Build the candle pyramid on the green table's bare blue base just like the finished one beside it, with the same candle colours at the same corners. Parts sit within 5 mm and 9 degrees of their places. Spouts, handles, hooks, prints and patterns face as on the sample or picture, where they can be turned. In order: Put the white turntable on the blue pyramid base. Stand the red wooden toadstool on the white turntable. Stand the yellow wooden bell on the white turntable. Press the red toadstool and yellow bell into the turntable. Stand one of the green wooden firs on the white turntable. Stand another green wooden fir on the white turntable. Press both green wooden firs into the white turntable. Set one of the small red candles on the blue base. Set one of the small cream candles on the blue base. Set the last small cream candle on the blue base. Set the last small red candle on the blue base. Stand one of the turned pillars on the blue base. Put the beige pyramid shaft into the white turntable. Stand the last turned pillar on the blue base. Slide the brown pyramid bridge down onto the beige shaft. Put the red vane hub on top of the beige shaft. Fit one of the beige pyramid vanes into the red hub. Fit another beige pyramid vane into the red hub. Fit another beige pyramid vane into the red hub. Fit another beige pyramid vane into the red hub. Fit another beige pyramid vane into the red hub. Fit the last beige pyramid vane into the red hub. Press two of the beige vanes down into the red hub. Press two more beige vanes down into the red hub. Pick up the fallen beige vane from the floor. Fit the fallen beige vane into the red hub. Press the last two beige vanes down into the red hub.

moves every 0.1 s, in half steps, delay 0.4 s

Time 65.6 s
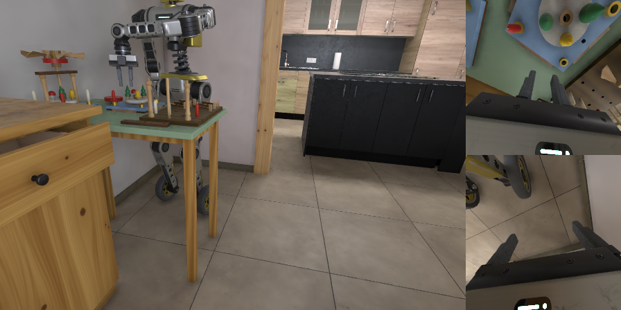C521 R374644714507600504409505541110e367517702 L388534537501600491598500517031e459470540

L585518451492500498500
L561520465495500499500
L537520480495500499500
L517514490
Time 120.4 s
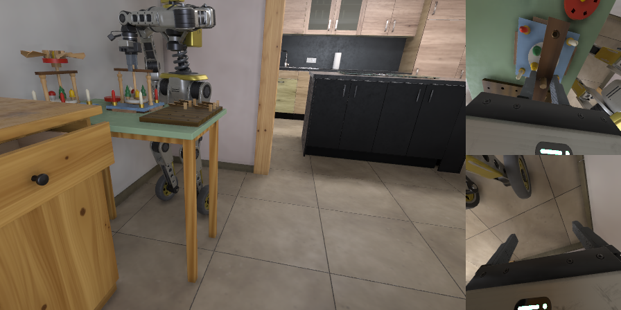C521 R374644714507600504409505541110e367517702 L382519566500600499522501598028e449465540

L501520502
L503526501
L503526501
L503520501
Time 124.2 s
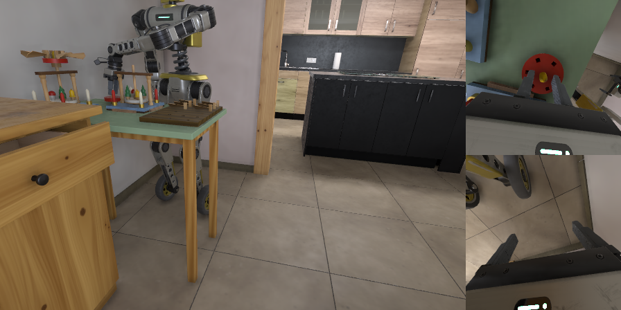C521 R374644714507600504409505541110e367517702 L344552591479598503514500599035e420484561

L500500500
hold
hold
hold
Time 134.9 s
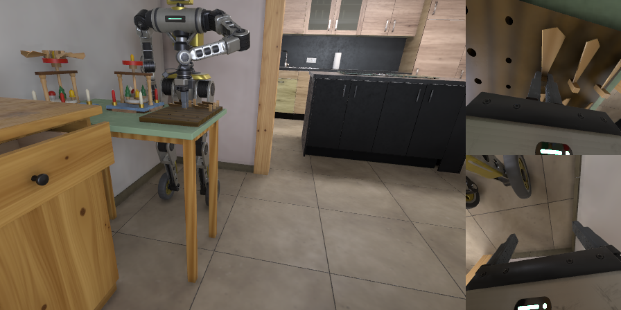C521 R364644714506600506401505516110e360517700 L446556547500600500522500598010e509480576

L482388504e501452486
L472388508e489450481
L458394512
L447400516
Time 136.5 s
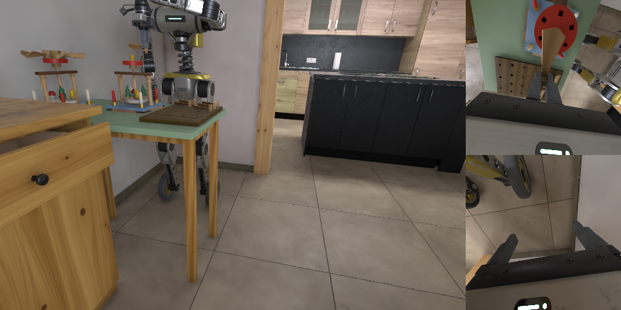C521 R364644714506600506401505516110e360518700 L396492562500600500522500598010e466451565

L463548508
L488540503
L498522501
hold
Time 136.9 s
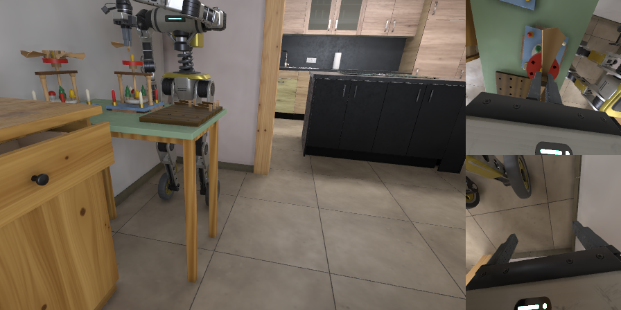C521 R364644714506600506401505516110e360518700 L376495568500600500522500598010e448451571

L500500500
hold
hold
hold
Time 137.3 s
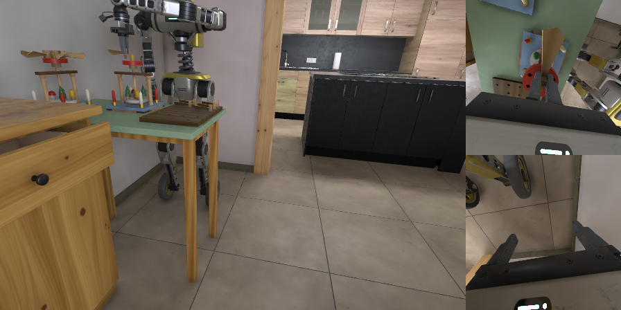C521 R364644714506600506401505516110e360518700 L374500568499600499522501598010e446454571

L502502499
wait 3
L501504502501498502500
L501506502
L500508500
L500510500
L500510500
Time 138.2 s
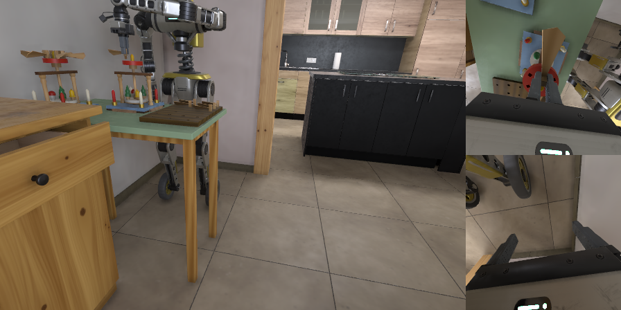C521 R364644714506600506401505516110e360518700 L375501568499600499522501598010e447454571

L502508499
hold
hold
L502502499500500500510
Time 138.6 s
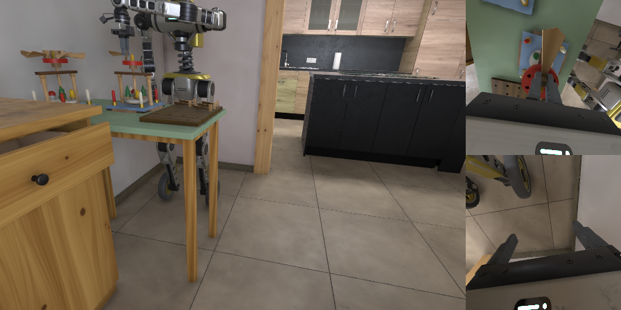C521 R364644714506600506401505516110e360518700 L375502568499600500521500598010e447455571

hold
L500502500
hold
L498496501
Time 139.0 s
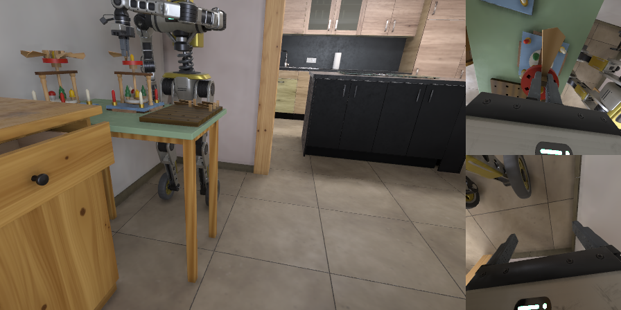C521 R364644714506600506401505516110e360518700 L375503568498600500521500598010e448455571

L500476500
L504454500
L521452499
L543464497
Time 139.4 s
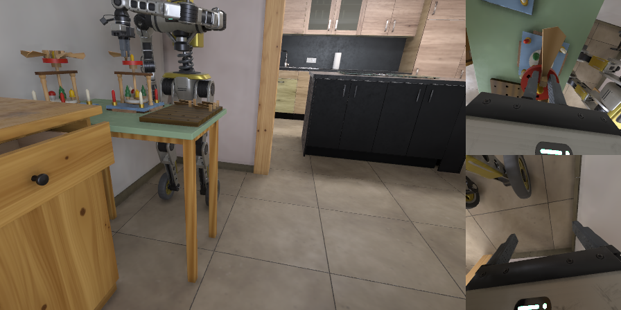C521 R364644714506600506401505516110e360518700 L375503568498600500521500598020e447455571

L576494494
L598522492502500499500
L610544492
L611552493501500497507
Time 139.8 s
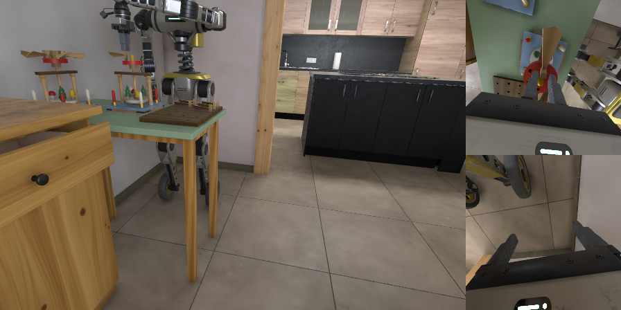C521 R364644714506600506401505516110e360518700 L378495568498600500521501598020e452451569

L609558494
L608560493
L605560492
L605562492
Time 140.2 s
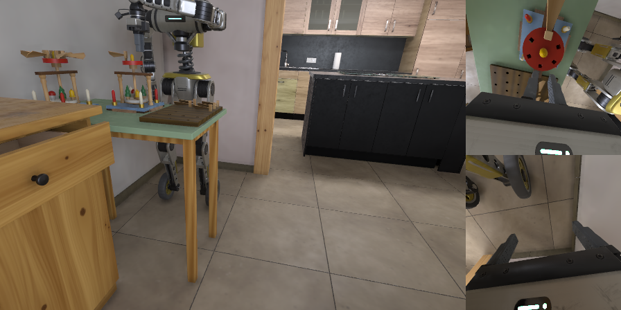C521 R364644714506600506401505516110e360518700 L399500566498600500521500598020e474457564

L602564491
L599570493
L590580494
L577588495
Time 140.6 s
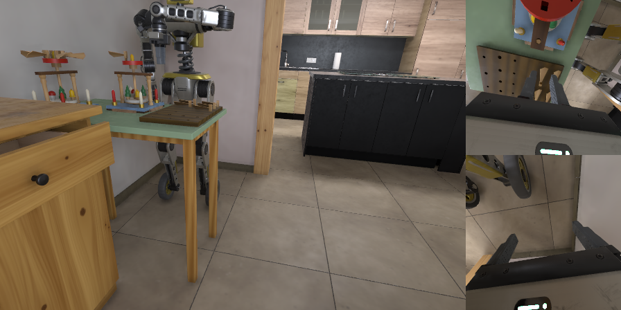C521 R364644714506600506401505516110e360518700 L422513564499600500521500598027e498463567

L556594496
L537592496
L518574498
L504548500
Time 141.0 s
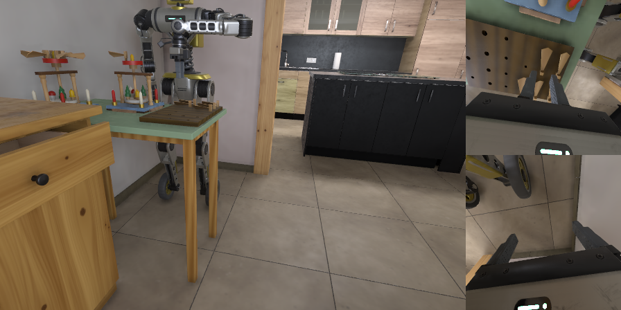C521 R364644714506600506401505516110e360518700 L445532563499600500521500598027e516470576

L500524500
hold
hold
hold
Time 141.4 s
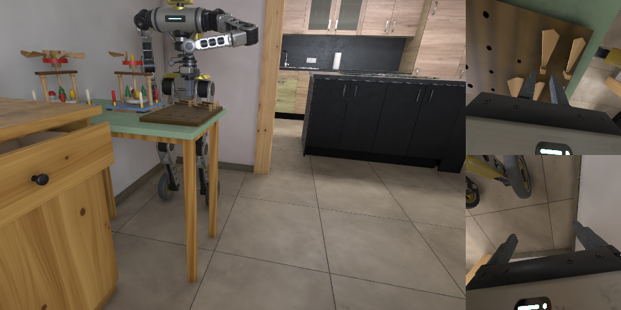C521 R364644714506600506401505516110e360518700 L450547562499600500521500598027e518475580

hold
L497516499499500498500
L497532499499502498500
L497534499
L500528500
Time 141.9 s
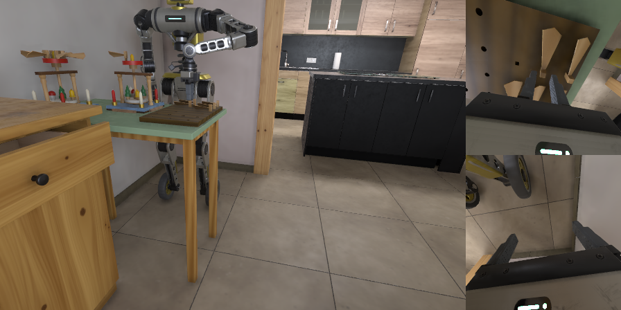C521 R364644714506600506401505516110e360518700 L450549562499600500521500598027e518476580

L501516502
hold
hold
L499500498500500500473
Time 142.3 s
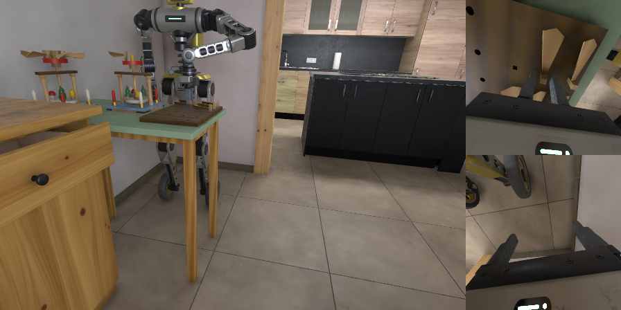C521 R364644714506600506401505516110e360518700 L450556562500600500522500597027e516479580

hold
hold
hold
hold
hold
